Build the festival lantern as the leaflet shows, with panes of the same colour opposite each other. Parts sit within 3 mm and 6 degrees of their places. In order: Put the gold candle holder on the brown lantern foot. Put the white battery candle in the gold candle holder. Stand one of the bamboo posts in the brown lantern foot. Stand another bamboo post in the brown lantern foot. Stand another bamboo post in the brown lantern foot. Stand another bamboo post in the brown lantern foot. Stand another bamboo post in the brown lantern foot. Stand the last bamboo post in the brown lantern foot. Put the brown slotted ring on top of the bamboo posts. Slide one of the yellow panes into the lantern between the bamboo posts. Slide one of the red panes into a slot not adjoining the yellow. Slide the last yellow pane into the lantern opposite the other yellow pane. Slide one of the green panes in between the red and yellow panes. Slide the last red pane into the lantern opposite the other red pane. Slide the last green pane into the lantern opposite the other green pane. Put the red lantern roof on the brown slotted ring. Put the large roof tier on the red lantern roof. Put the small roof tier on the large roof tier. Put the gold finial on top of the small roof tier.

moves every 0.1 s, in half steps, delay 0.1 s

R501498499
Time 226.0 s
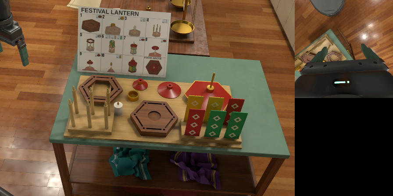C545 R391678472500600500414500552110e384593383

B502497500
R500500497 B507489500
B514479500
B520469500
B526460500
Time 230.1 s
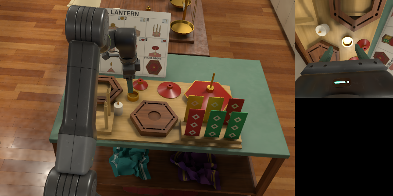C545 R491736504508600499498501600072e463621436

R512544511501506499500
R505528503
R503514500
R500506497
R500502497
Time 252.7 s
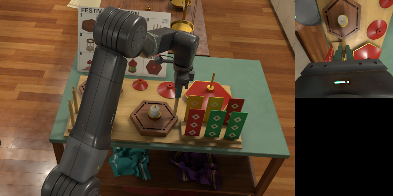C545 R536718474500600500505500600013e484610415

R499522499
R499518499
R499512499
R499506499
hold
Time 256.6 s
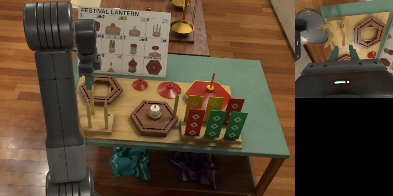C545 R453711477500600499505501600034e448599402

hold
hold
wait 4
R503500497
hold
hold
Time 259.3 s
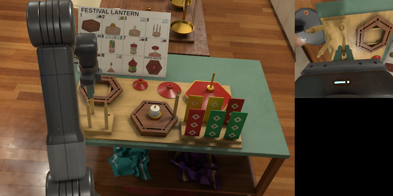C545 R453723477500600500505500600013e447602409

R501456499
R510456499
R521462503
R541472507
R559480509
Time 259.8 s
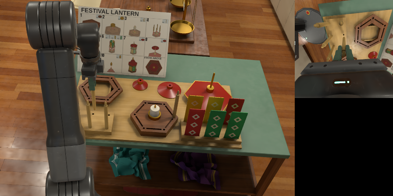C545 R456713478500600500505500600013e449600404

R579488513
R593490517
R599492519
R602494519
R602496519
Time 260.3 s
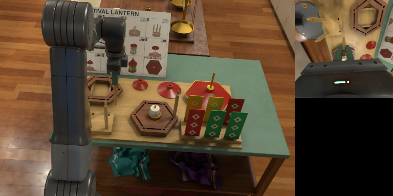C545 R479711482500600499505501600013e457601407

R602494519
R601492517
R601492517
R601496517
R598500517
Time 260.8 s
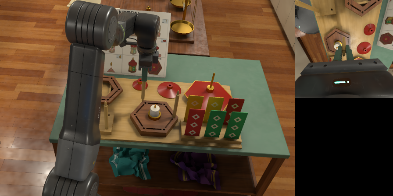C545 R506709488500600499505501600013e468606415

R588504515
R574510511
R552518507
R531522505
R514516501
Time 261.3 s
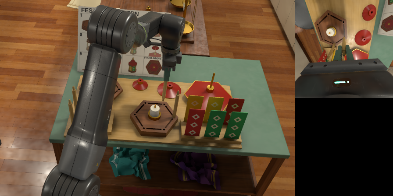C545 R526713491500600499505501600013e479613422

R504510499
R499504499
hold
hold
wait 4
R499498499
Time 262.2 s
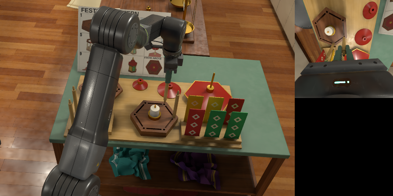C545 R527715492500600499505501600013e480614423

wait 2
R497504500
R499510501
R500518500
R499520499
R497524497
R499524499
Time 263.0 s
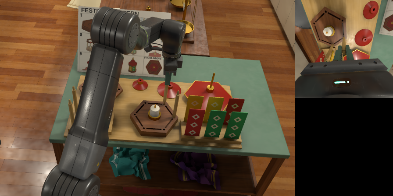C545 R527718492500600499505501600013e481615425

R500518497
R500512497
hold
hold
R499502499500500500521
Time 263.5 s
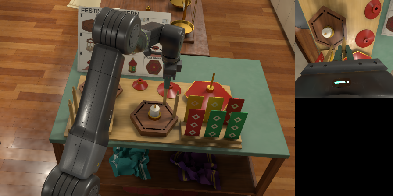C545 R527722492500600500505500600013e482616426

hold
hold
hold
hold
hold
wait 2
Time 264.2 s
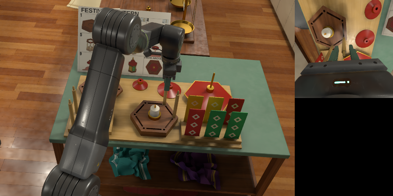C545 R526723492500600500505500600034e482617426

hold
hold
hold
hold
hold
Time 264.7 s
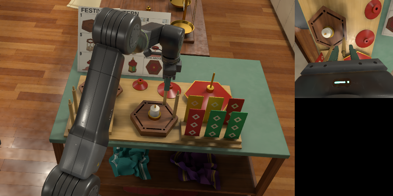C545 R526723492500600500505500600034e481617426

R499488499
R499476499
R501458499
R499446499
R495442497
R483444493
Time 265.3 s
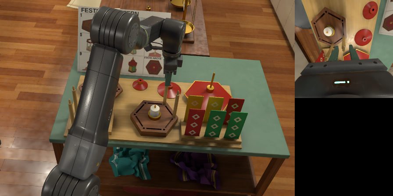C545 R527715492500600500505500600034e480614424

R464452489
R442462482
R419476473
R404486465
R399494456
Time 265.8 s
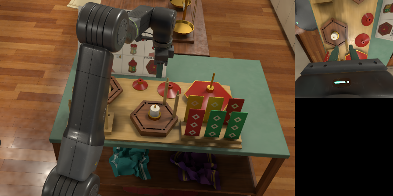C545 R515704489500600500505500600034e473607415

R402498448
R404498441
R407498435
R409500431
R412506431
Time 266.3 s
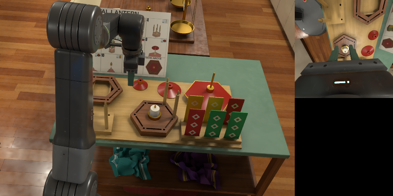C545 R489703475501600500505500600034e460598400

R421514439
R435522448
R454530463
R472530477
R488524489
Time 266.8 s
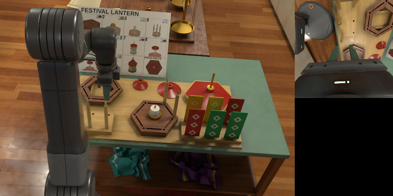C545 R469709460501600500505500600034e454594388

R496514496
R500508497
hold
hold
hold
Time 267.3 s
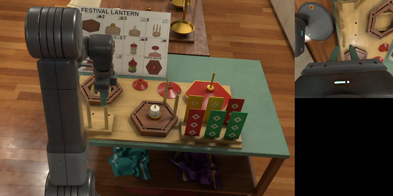C545 R468712459500600500505500600034e454594389

hold
hold
R501500499
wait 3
R501512499
R501526499
R501538499
R501544499
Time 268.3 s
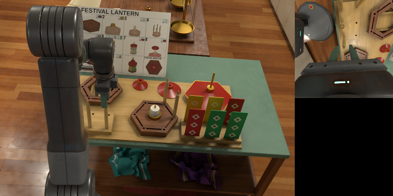C545 R468716459500600500505500600034e454595391

R501540499
R501532499500500500466
R500520500
R500510497
R500502497
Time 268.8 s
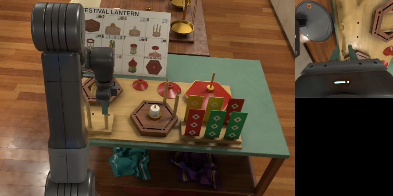C545 R469725459500600499505501600018e454597399

hold
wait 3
R501490499
R501478499
R500464497
R501456499
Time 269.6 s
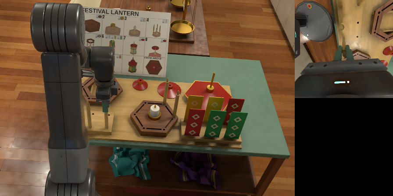C545 R469723459500600499505501600013e454597397

R510456499
R523462498
R546472497
R567482497
R587488495
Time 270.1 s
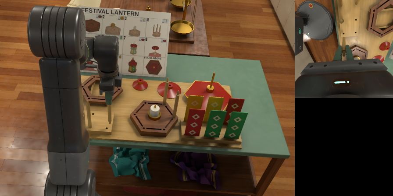C545 R474713459500600500505500600013e455595390

R599490497
R606490496
R608492495
R608494495501500499500
R605498495
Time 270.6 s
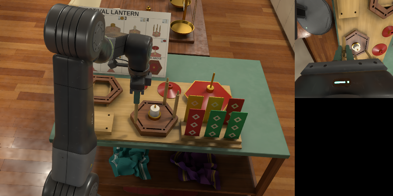C545 R500710458499600500505500600013e464596393

R595504496
R581510498
R558516499
R536520498
R516518497
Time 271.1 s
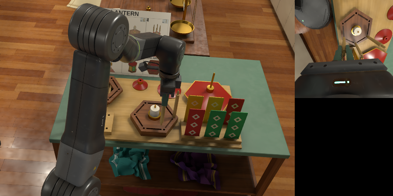C545 R523712457499600500505500600013e474600400

R504510499
R499504499
R499502499
hold
hold
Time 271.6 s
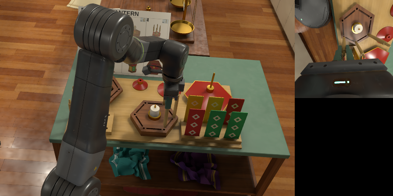C545 R525715457500600500505500600013e476601401

hold
hold
hold
R496498498
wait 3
R499504499
R497510497
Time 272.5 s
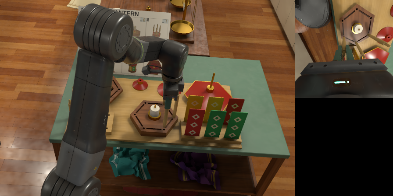C545 R525715457500600500505500600013e476601401

R497518497
R499520499
R499522499
R500522497
R500518497
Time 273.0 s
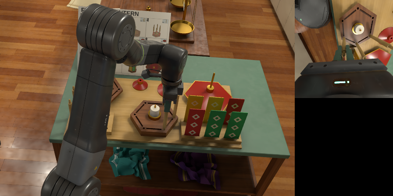C545 R525720457500600500505500600013e477602404

R499514499
hold
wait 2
R499502499500500500521
hold
hold
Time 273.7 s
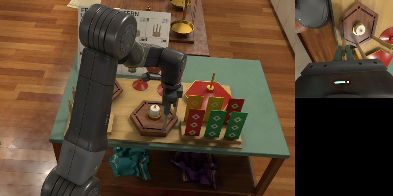C545 R525723457500600500505500600013e478603405

hold
hold
hold
hold
hold
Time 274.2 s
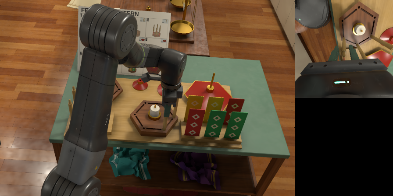C545 R525723457500600500505500600034e478603406

hold
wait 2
R499488499
R499476499
R499460499
R499450499
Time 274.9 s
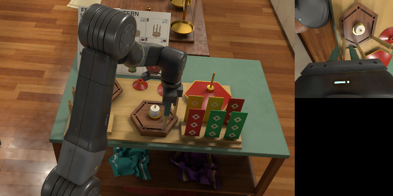C545 R525721457500600500505500600034e478602404

R494444500
R484444501
R466452506
R446464511
R421478517
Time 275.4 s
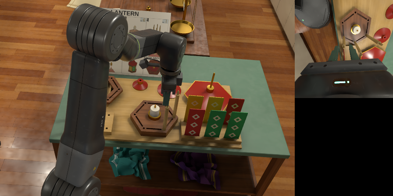C545 R521707458500600500505500600034e472598397

R404488521
R395494524
R392498523
R392502523
R392504523
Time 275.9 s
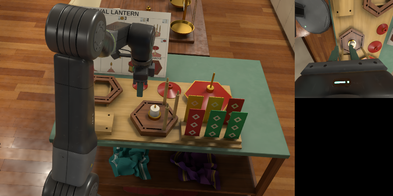C545 R496704464501600500505500600034e462596393

R394502525
R392502523
R392502523
R392502523
R394504525
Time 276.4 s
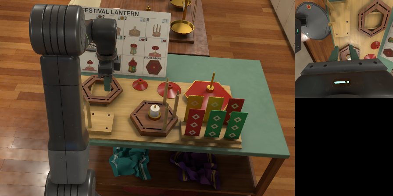C545 R465705471501600500505500600034e452596395

R397506525
R405512523
R417518518
R441522512
R464524508
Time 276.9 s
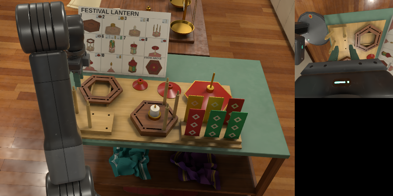C545 R441708477501600500505500600034e445598399

R484520503
R494512500
R500506497
hold
R501500499
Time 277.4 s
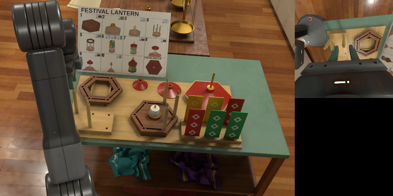C545 R436712478500600500505500600034e442600403

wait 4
R503498497
hold
R503498497
hold
hold
R503512497
R503526497
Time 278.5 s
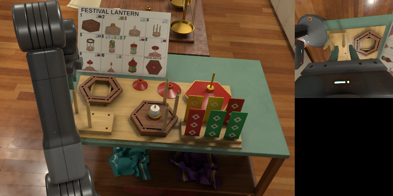C545 R437712478500600500505500600034e442600403

R503538497
R501542499
R501540499
R503532497500500500466
R503520497
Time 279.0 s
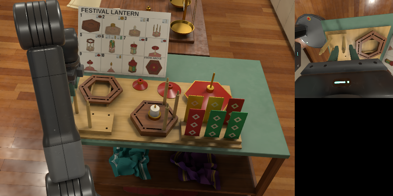C545 R437722478500600500505500600034e441602408

R500510497
R500502497
hold
hold
R501498499
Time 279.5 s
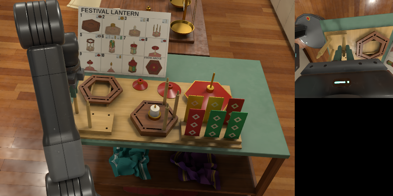C545 R437725478500600500505500600013e440603410

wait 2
R501488499
R501476499
R501462499
R503454497
R513456499
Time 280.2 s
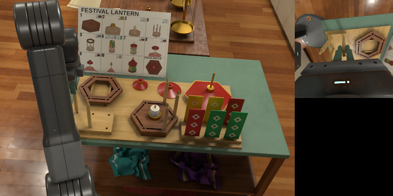C545 R437719478500600500505500600013e441602407

R527462503
R550474509
R570482513
R591488518
R602490522
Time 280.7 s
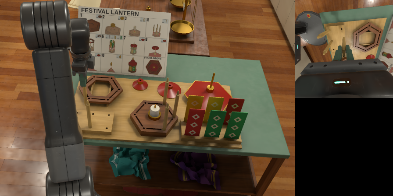C545 R449712480500600500505500600013e446600404

R609492521
R609494521
R609494521
R609494521
R608496522
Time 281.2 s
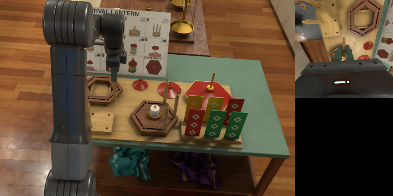C545 R478710487500600500505500600013e456602410

R605498519
R597502518
R584508516
R560518511
R537522505
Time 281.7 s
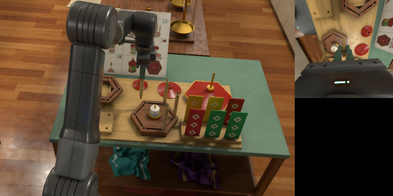C545 R503711492500600500505500600013e468608418

R517516501
R506510500
R500506497
R499502499
hold
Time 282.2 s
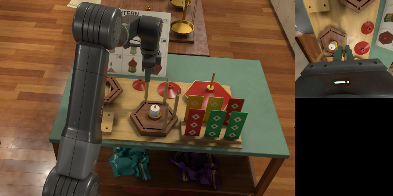C545 R507715493500600500505500600013e471610421

hold
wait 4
R497498497
hold
hold
hold
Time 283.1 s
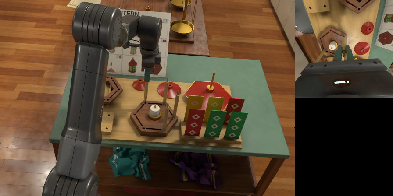C545 R506715493500600500505500600013e470610421

R500504500
R500510500
R499516499
R500520497
R500524497
R500524497
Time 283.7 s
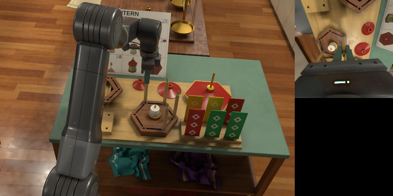C545 R506718493500600500505500600013e471611423

R499518499
R499512499
R500506497
hold
hold
